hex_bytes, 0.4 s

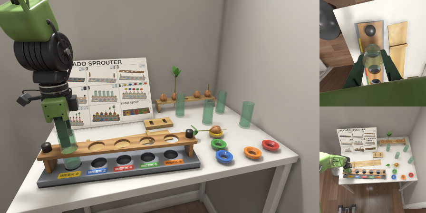R -263 293 437, 0 100 0, -33 0 95, 43. Base. Camera 402, 0 40 92, 100 1 0

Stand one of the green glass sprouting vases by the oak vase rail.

7FF8008C6800800800B32800800800
